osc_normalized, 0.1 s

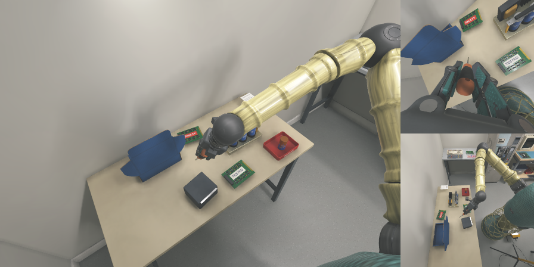R 657 -85 324, 45 6 -89, -74 -54 -41, 31. Base. Camera 290 169 970, 53 -35 -77, -63 -77 -9

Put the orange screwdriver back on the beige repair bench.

[-0.027, 0.172, -0.019, -0.083, -0.054, 0.125, 1.00, 0.000, 0.000, 0.000]
